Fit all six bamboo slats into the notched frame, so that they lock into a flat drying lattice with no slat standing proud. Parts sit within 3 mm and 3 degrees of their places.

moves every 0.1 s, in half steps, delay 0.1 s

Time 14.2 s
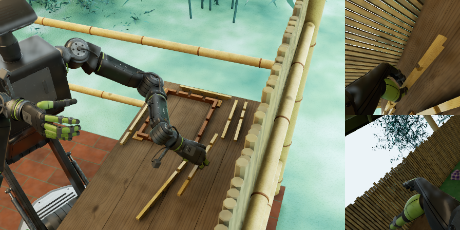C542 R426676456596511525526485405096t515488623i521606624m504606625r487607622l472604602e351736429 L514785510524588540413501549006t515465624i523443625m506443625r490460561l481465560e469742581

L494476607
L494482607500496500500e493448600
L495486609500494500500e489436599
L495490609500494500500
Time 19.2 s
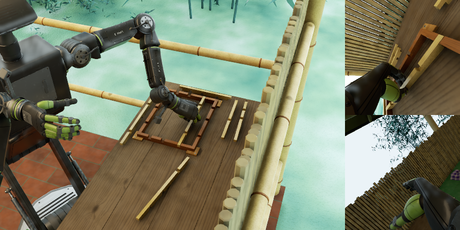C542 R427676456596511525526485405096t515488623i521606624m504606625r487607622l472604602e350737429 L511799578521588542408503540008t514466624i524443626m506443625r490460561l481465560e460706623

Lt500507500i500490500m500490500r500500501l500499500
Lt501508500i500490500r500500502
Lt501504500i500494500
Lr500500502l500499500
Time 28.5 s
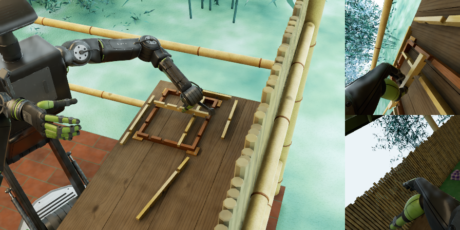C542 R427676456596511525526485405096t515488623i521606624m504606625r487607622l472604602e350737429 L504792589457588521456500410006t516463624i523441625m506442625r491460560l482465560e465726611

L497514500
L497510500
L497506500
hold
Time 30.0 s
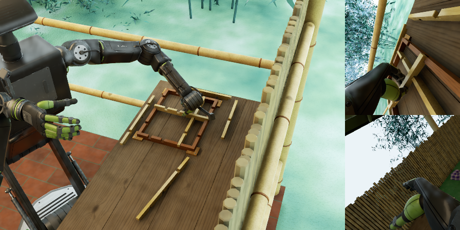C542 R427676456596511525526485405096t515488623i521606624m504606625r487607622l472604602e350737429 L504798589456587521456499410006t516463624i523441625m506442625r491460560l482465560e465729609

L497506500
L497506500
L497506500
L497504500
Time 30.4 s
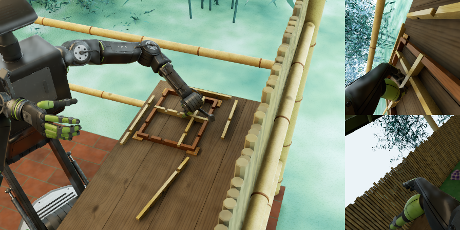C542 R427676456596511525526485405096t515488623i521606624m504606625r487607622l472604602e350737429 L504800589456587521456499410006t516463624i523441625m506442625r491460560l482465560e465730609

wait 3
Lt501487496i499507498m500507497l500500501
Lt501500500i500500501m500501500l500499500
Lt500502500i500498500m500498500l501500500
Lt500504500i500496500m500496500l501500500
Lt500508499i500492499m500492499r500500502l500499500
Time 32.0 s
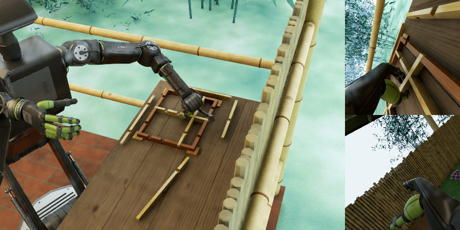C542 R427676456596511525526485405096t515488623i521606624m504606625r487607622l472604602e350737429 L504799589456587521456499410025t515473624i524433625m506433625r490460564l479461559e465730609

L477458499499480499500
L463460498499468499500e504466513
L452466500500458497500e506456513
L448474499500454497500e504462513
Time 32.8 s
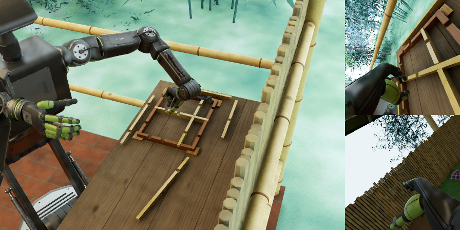C542 R427676456596511525526485405096t515488623i521606624m504606625r487607622l472604602e350737429 L487788588453588497506500400025t515473624i524433625m506433625r490460566l479461559e465717615

L445490498501452499500
L442492498500452500500
L442492498500452500500
L445494498501452499500
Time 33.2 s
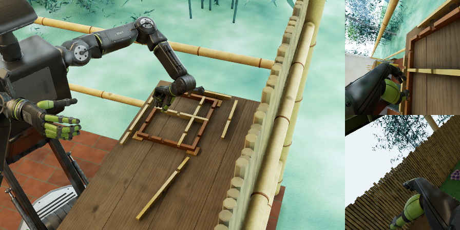C542 R427676456596511525526485405096t515488623i521606624m504606625r487607622l472604602e350737429 L476786587459589481541500409025t515473624i524433625m506433625r490460566l479461559e462709621

L445496498500452497500
L450498499500458497500
L460498498500466500500
L469498498500474500500e496460498
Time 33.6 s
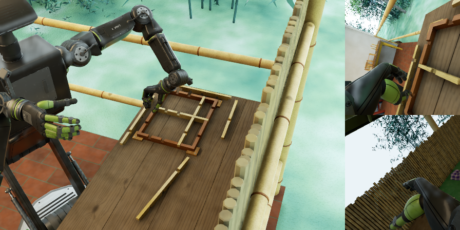C542 R427676456596511525526485405096t515488623i521606624m504606625r487607622l472604602e350737429 L466786586468590470568499427025t515473624i524433625m506433625r490460566l479461559e459698625

L473500500500478500500e504450486
L470500500500476500500e505448482
L462502496500470500500e506444476
L458504498501466499500e504448478
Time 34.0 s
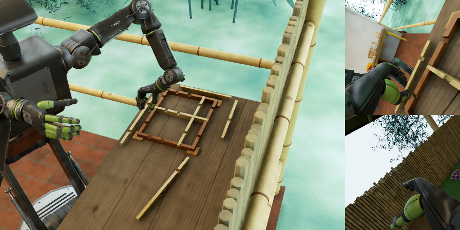C542 R427676456596511525526485405096t515488623i521606624m504606625r487607622l472604602e350737429 L459787585476590464582500443025t515473624i524433625m506433625r490460566l479461559e459685621

L460510498501468499500e504464480
L469510498500474500500e502482490
L479512500500484500500e502498496
L487512501500492500500e503504497
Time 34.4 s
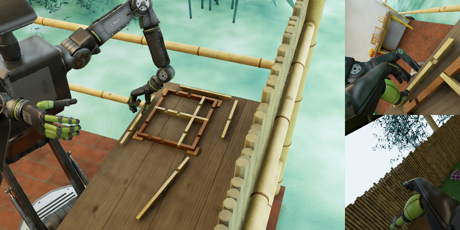C542 R427676456596511525526485405096t515488623i521606624m504606625r487607622l472604602e350737429 L453789585483591461591500459025t515473624i524433625m506433625r490460566l479461559e459680619

hold
hold
hold
hold
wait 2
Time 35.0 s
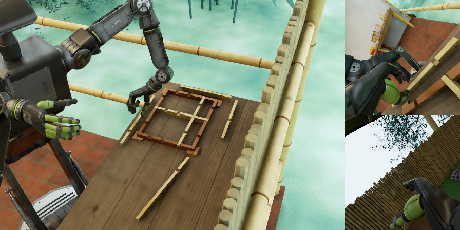C542 R427676456596511525526485405096t515488623i521606624m504606625r487607622l472604602e351737429 L452791585483591461592500461025t515473624i524433625m506433625r490460566l479461559e460681618

hold
L497510494e509508495
L498522489501498499500e516516488
L498532491e516524491
L499534496e515528492
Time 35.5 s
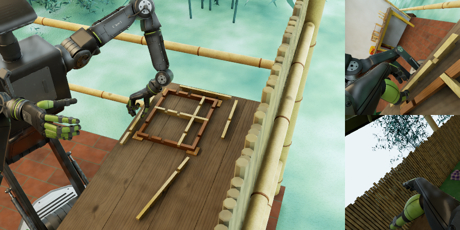C542 R427676456596511525526485405096t515488623i521606624m504606625r487607622l472604602e350737429 L452794583484591461592500462025t515473624i524433625m506433625r490460566l479461559e462682617

L497528500e510524496
L499518501499500499500e506516497
L497508500
hold
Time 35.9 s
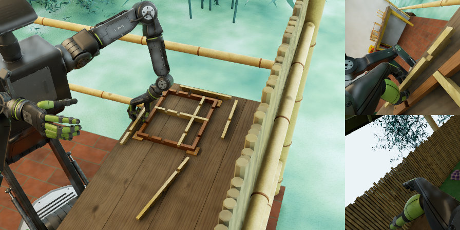C542 R427676456596511525526485405096t515488623i521606624m504606625r487607622l472604602e350737429 L452800583484591461593500462025t515473624i524433625m506433625r490460566l479461559e464688616

hold
hold
Lt500490500i500510500m500510500
Lt500492498i499505499m500504499r500500499
Lt500498500i500504500m500503500r499500500
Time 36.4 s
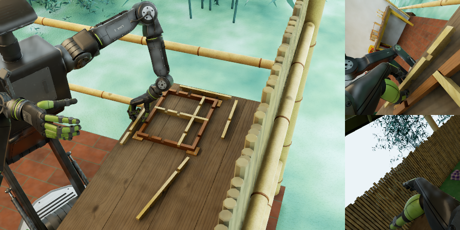C542 R427676456596511525526485405096t515488623i521606624m504606625r487607622l472604602e350737429 L452800583484591461593500462016t515469624i524437626m506437625r490460566l479461559e464688616

Lt500498500i500504500m500504500
Lt500500502m500503501r500500501
Lt500498501m500505500
Lt500498499m500502499
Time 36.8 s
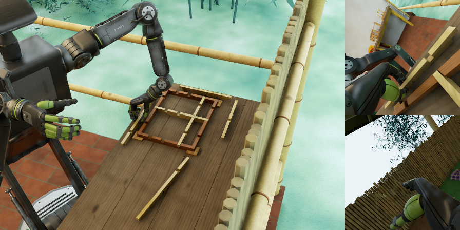C542 R427676456596511525526485405096t515488623i521606624m504606625r487607622l472604602e350737429 L452800583484591461593500462010t515467625i524442626m506441625r490460566l479461559e464688616

Lt502482493i498509497m499508496r500500498l500499499
Lt503470486i497515494m499513493r500500497l501500497
Lm499513493
Lt503472487i497516493m499514493r500500497l501499497
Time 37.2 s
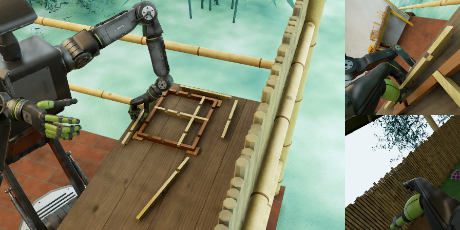C542 R427676456596511525526485405096t515488623i521606624m504606625r487607622l472604602e350737429 L452800583484591461593500462006t515464623i524443626m506442625r490460564l479461558e464688616

Lr500500497l501499497
Lt503474488
Li495514494r500500498l502503502
hold
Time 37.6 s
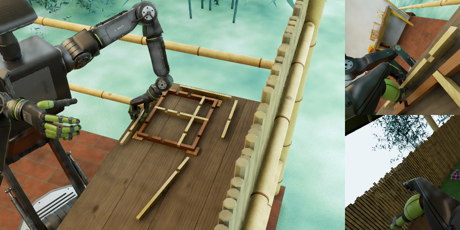C542 R427676456596511525526485405096t515488623i521606624m504606625r487607622l472604602e350737429 L452800583484591461593500462006t515464623i525443625m506442625r490460561l480461555e464688616

hold
Li498515494l502502504
hold
hold
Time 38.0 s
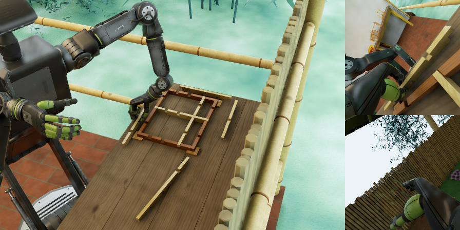C542 R427676456596511525526485405096t515488623i521606624m504606625r487607622l472604602e350737429 L452800583484591461593500462006t515464623i523443625m506443625r490460561l481464558e464688616

hold
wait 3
L497478500
L500458500
L514436504
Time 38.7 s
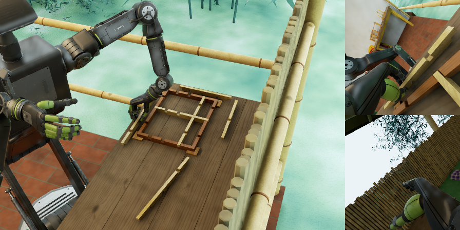C542 R427676456596511525526485405096t515488623i521606624m504606625r487607622l472604602e350737429 L452798583484591461593500462006t515464623i524443625m506443625r490460561l481465560e464686616

L532424509501500501500
L561432518503500506500
L584454524503502506500
L591482526503502506500
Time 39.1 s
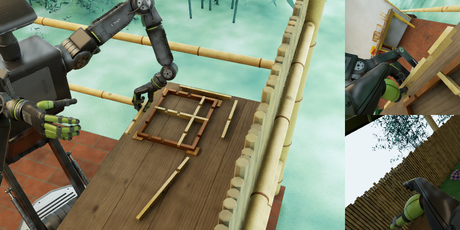C542 R426676456596511525526485405096t515488623i521606624m504606625r487607622l472604602e350737429 L459785585483591462592501462006t515464623i524443625m506443625r490460561l481465560e462675612

L585508526503502506500
L563528519
L540538512501500501500e511578515
L518534508501500501500
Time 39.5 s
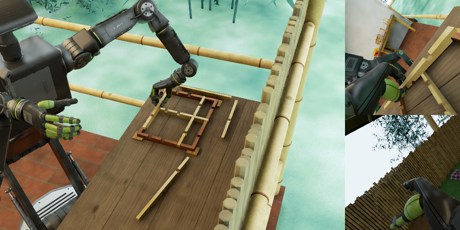C542 R427676456596511525526485405096t515488623i521606624m504606625r487607622l472604602e351737429 L477785590479591463592506461006t515464623i524443625m506443625r490460561l481465560e464686615

L504524504
hold
L497502500
hold
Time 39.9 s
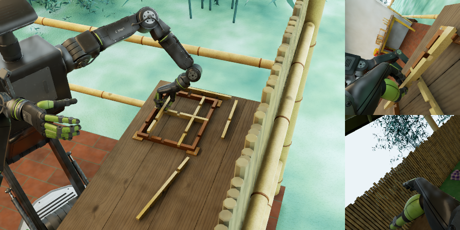C542 R427676456596511525526485405096t515488623i521606624m504606625r487607622l472604602e350737429 L480791591477590464592507461006t515464623i524443625m506443625r490460561l481465560e465696617

hold
hold
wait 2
L499504501501500499500e504506496
L500512503e506512495
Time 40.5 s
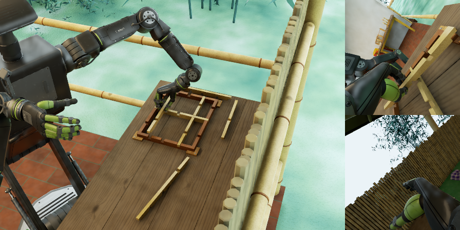C542 R427676456596511525526485405096t515488623i521606624m504606625r487607622l472604602e350737429 L480791591478591464592507461006t515464623i524443625m506443625r490460561l481465560e465696617

L498514504e504512496
L499514501500498500500e506512495
L499510501
L496506501
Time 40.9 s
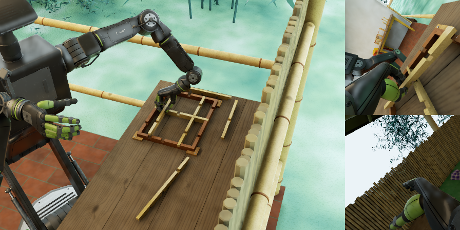C542 R427676456596511525526485405096t515488623i521606624m504606625r487607622l472604602e350737429 L481795592478591464592507461006t515464623i524443625m506443625r490460561l481465560e466698616

hold
L497498500
hold
hold
